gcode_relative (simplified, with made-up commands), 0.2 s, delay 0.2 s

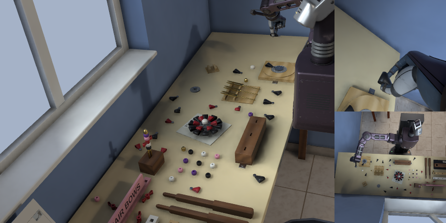R 320 -660 165, 0 0 -100, -21 -98 0, 8, tips 13 24 105, 13 52 106, 6 37 60, -8 34 53, -18 33 48. Base. Camera -41 1184 1021, 39 -73 -55, -91 -39 -13

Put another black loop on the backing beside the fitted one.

G91 G1 X3.8 Y31.4 Z-24.9 A0.1 B0.0 C7.7 S0.0
